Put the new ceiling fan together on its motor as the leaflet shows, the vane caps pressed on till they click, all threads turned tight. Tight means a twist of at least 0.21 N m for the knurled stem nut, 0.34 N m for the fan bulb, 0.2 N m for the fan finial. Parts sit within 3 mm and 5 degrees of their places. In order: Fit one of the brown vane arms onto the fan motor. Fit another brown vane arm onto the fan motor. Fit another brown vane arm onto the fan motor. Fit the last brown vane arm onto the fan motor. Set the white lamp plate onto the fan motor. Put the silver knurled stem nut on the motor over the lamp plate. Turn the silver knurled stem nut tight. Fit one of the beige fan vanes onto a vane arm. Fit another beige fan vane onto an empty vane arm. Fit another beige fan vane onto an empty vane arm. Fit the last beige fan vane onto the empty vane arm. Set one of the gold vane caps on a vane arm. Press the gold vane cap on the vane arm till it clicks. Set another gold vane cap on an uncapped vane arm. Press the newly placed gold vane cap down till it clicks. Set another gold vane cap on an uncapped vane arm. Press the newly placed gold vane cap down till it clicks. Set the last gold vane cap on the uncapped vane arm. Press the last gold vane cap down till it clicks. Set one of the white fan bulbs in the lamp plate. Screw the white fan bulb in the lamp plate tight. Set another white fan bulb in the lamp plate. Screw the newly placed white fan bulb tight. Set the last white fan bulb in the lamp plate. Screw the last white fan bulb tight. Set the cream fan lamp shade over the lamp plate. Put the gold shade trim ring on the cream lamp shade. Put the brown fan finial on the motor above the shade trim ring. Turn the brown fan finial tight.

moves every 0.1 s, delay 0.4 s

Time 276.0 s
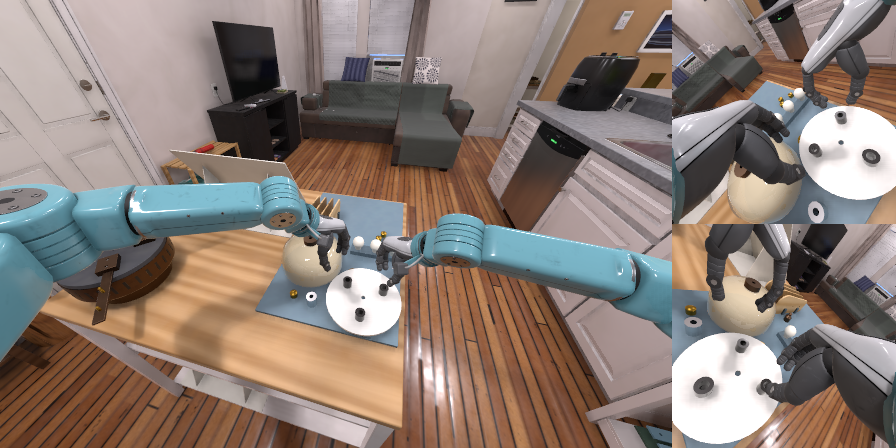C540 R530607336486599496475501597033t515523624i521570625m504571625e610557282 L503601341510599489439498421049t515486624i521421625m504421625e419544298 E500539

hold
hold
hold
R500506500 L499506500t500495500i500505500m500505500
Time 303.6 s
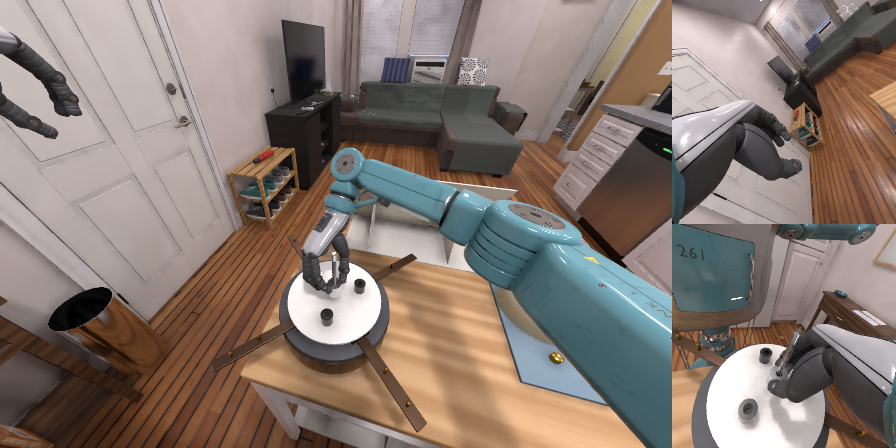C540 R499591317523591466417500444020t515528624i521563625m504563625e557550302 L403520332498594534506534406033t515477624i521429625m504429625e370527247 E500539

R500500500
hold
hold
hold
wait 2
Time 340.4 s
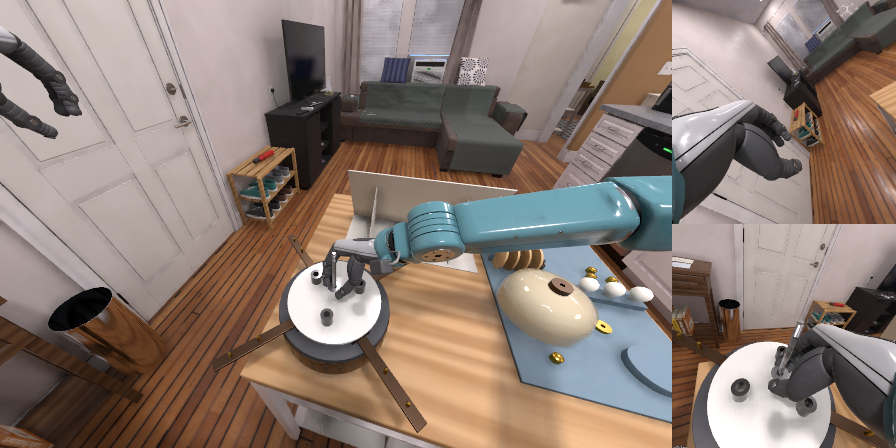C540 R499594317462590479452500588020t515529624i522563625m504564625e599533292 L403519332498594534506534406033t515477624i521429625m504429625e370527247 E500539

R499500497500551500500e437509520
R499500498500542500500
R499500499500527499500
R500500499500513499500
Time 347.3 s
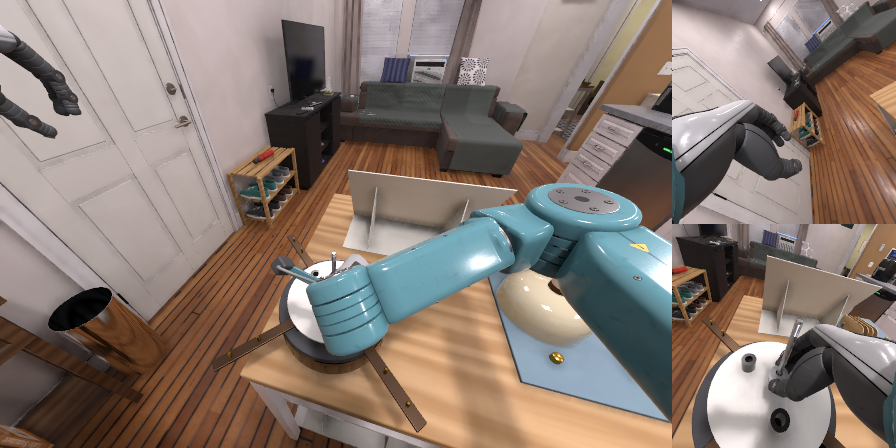C540 R499594316465590527562500579020t515529624i521564625m504564625e569544302 L403519332498594534506534406033t515477624i521429625m504429625e370527247 E500539

R500500503500473499500t500498500i500502500m500502500e536490494
R501501503500459499500t500498500i500502500m500502500
R501501503499450500500t500497500i500503500m500503500e562489479
R502501503499447500500
R501500503500448500500e539485480
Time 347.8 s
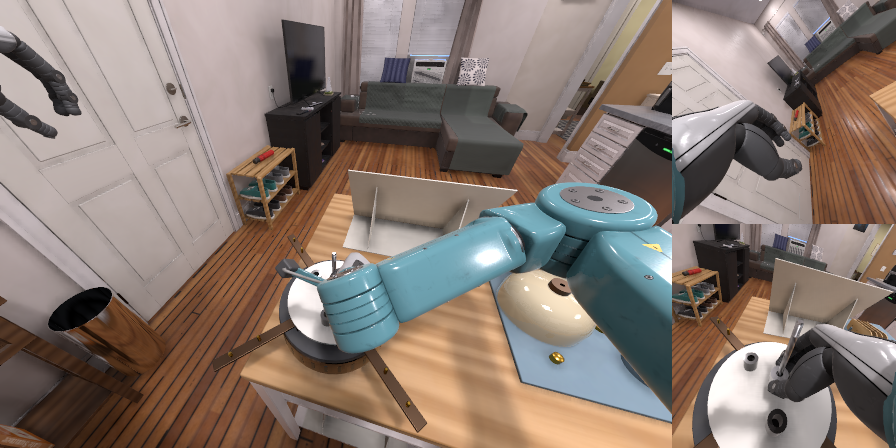C540 R499594317461590520545500589024t514527625i521566626m504565625e576542301 L403519332498594534506534406033t515477624i521429625m504429625e370527247 E500539

R500499503500457501500i500501500e519477488
R499498504500468502500m500501500
R499498503500474501500t501500500
R499499502500476500500
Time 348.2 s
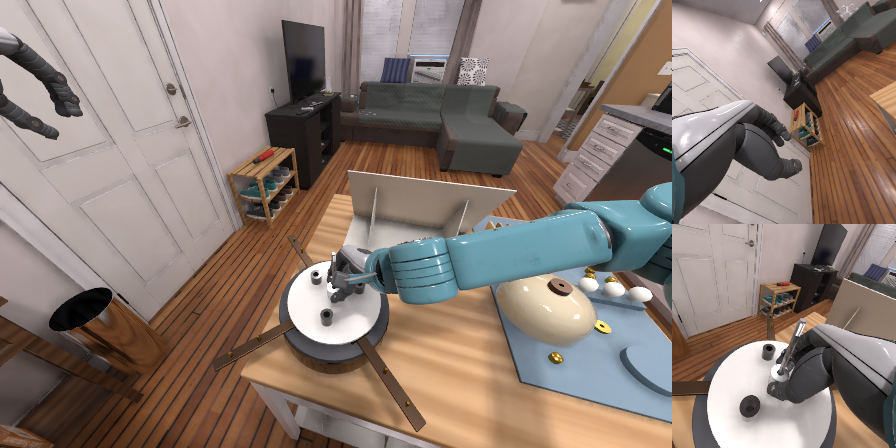C540 R499595317459590487473501596029t514524625i521569626m504568625e598537293 L403520332498594534506534406033t515477624i521429625m504429625e369527247 E500539

R499500503500475500500e495507504
R498500503500473500500e499532505
R498500501500471500500e494545507
R498500500500470501500e486543508
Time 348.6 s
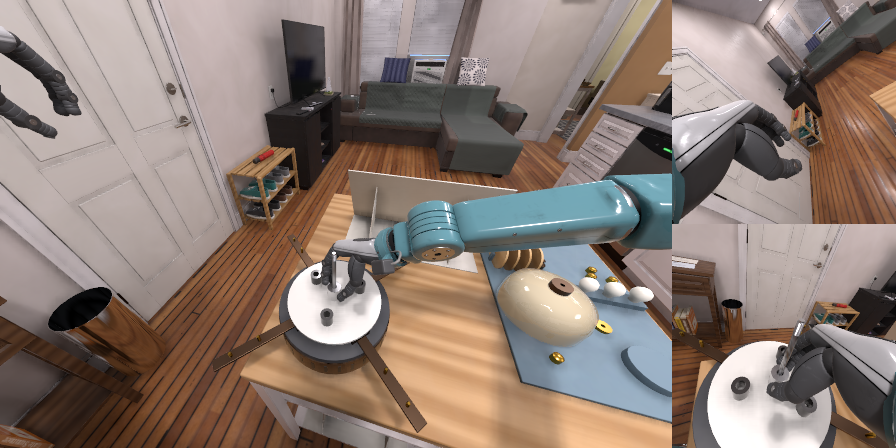C540 R499594317467590472436501576030t515524625i521569626m504569625e598529292 L403519332498594534506534406033t515477624i521429625m504429625e370527247 E500539

R498501500500464500500
R497501500501454500500
R496500500500447501500
R496500499500444501500
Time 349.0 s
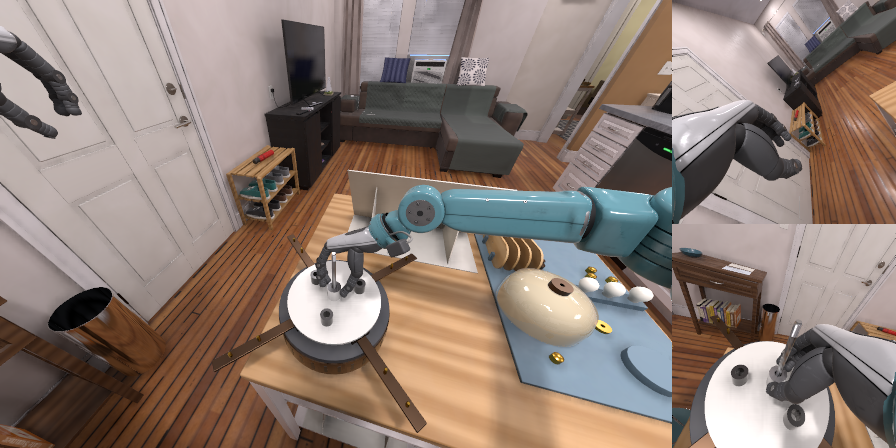C540 R499594317479590462413501549030t515524625i521569626m504569625e596540294 L403519332498594534506534406033t515477624i521429625m504429625e369527247 E500539

R496500498501449500500e426494510
R497500498501459499500e436489503
R499499500501473499500
R501499500501487499500
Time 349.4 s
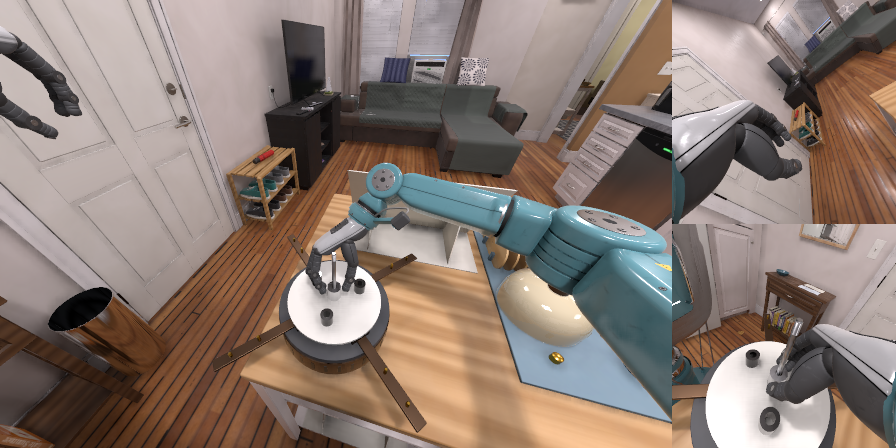C540 R499594317510590457404499474030t515524625i521569626m504569625e570551301 L403520332498594534506534406033t515477624i521429625m504429625e370527247 E500539

hold
hold
hold
Rt500506500i500494500m501495500
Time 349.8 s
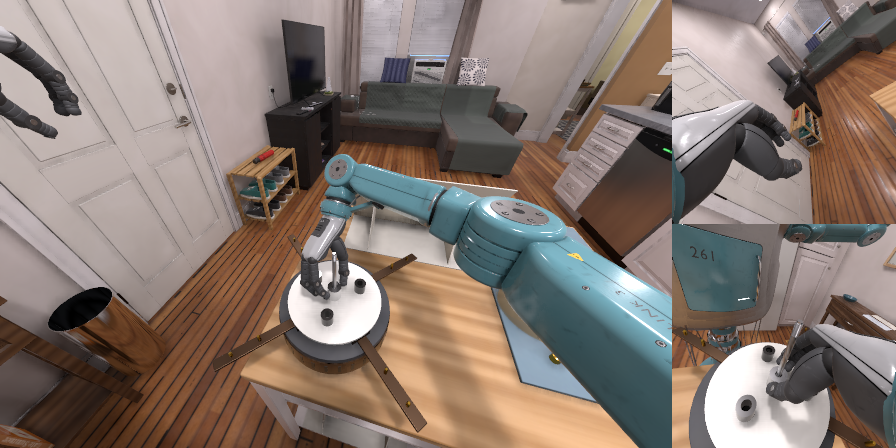C540 R499594317526590465422498437030t515524625i521569626m504569625e553548302 L403519332498594534506534406033t515477624i521429625m504429625e370527247 E500539

R500501500
Rt500506500i500494500
Rt500500499i500496500m500495500
R500500500500501500500t500505499i500496499m500499500
R500500500500503500500t501514496i500491497m500497498
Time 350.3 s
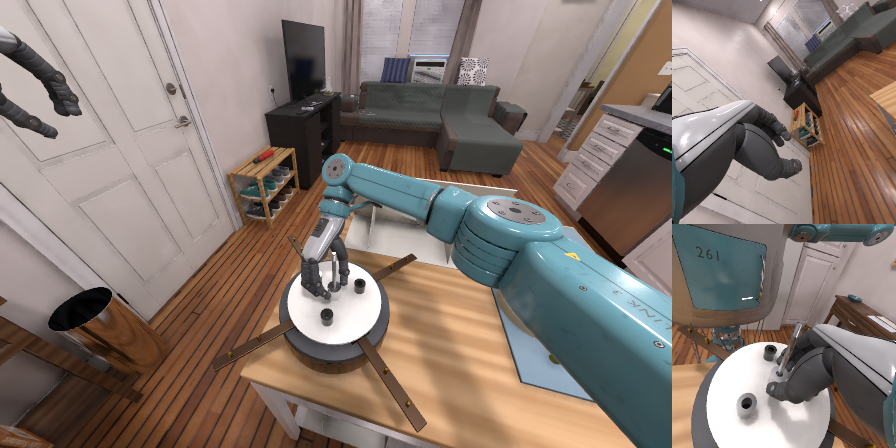C540 R499594317527590466423500436029t515525625i521569626m504569625e551548302 L403519332498594534506534406033t515477624i521429625m504429625e370527247 E500539

R501501501500514500500t502523493i499487495m500495497
R502501502500527500500t502524492i499486495m500494497
R503500502500541500500e563502497
R503500502500551500500m500494498
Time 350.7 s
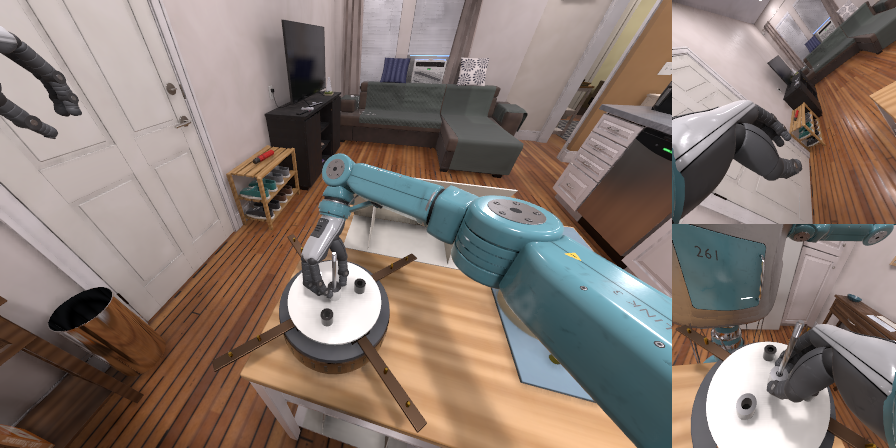C540 R499594317527590466422500437022t515527625i521564626m504564626e552548302 L403519332498594534506534406033t515477624i521429625m504429625e370527247 E500539

R504500502500556500500
R504501501500555501500e564486480
R503500501500546501500e545476483
R502500501500536501500
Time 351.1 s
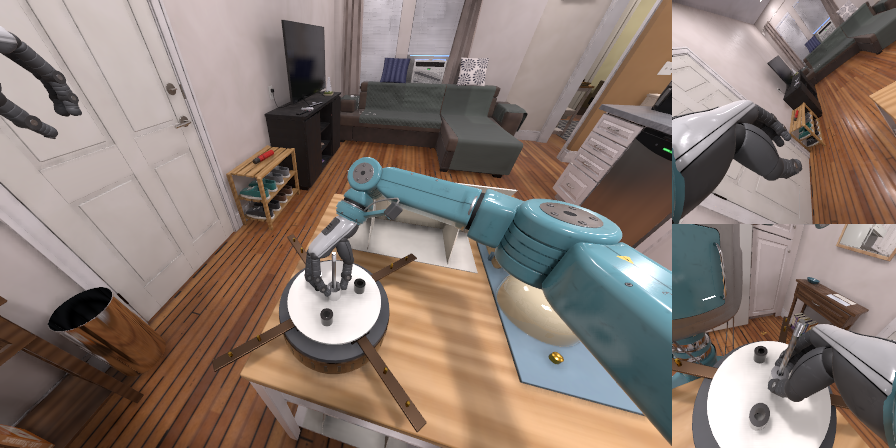C540 R499594317506590457401501487019t515529624i521563625m504564624e576549301 L403519332498594534506534406033t515477624i521429625m504429625e370527247 E500539

R502500501500531501500e515469491
R502500500500529500500e509469493
R502501499500528500500e506485495
R502501499500528500500t502521493
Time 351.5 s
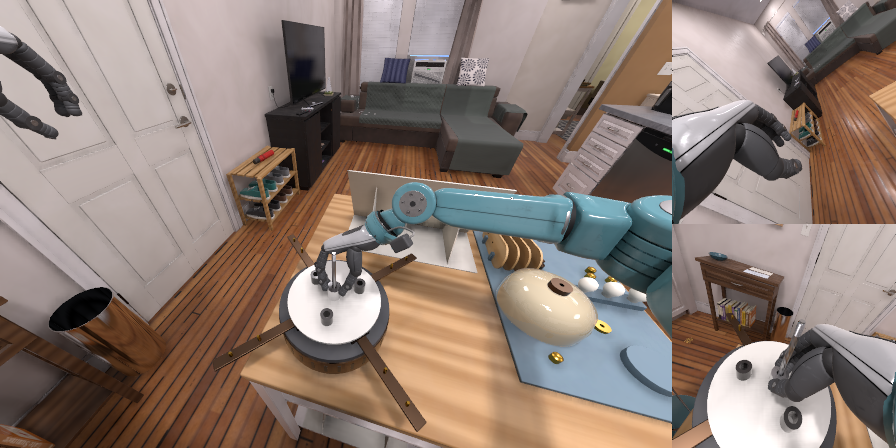C540 R499594317478590463414500552019t515529624i521563625m504564624e596541294 L403520332498594534506534406033t515477624i521429625m504429625e369527247 E500539

R502500499499528500500t502516496i499490497m500496499
R501501499499529500500t502518494i499488496m500494498
R501501498500538500500t503520493i499486495
R501501498500547500500t503522493i499485495m501493498
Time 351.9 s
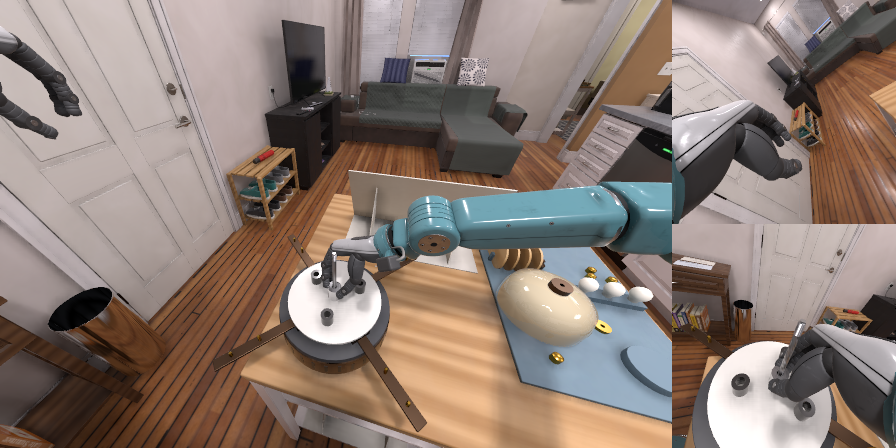C540 R499594317465590475442500582019t515530624i521563625m504564625e600534292 L403519332498594534506534406033t515477624i521429625m504429625e370527247 E500539

R500501498500553500500t503521493e453512522
R500500498500554500500
R499500498500547499500
R499500498500537499500e451509511
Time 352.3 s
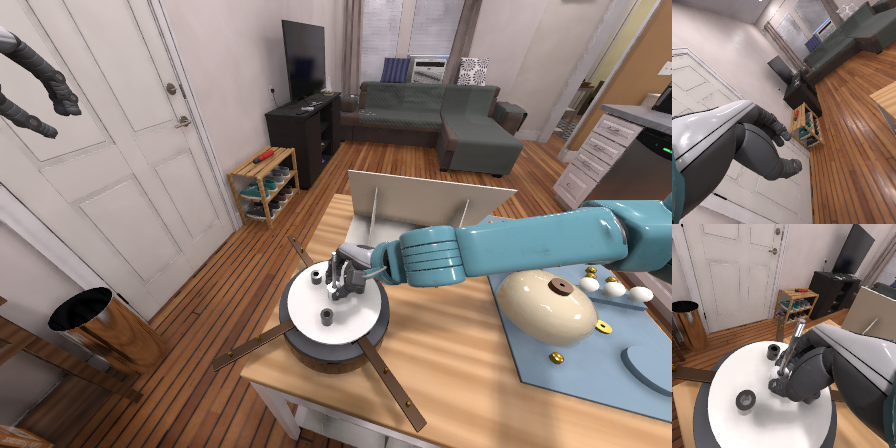C540 R499594317456590496492501600019t515530624i521563625m504564625e595541295 L403519332498594534506534406033t515477624i521429625m504429625e370527247 E500539

R500500498500521499500t503520494i500488496
R501500499500508500500t504517495i500489496m500494497
Rt505519494i499488496m500493497
Rt505521493i499487495m500492496
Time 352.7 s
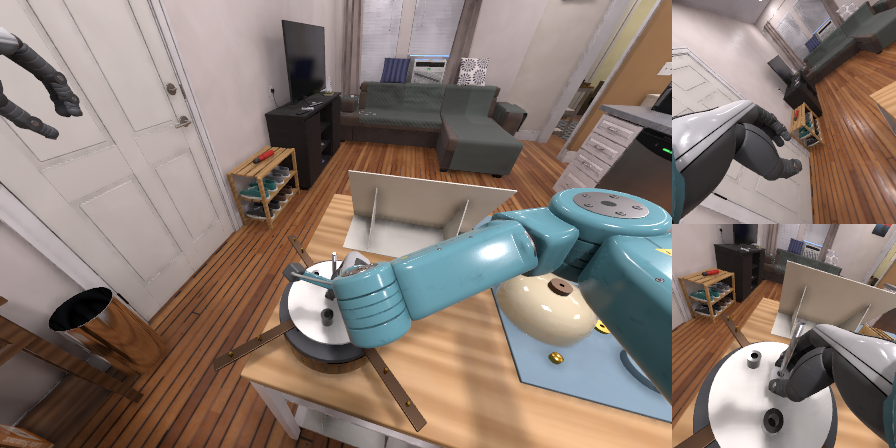C540 R499594317464590524556501583019t514530624i521562625m504564625e572545302 L403520332498594534506534406033t515477624i521429625m504429625e370527247 E500539

R500500500m500492497
Rt505521493
Rt506521493
hold
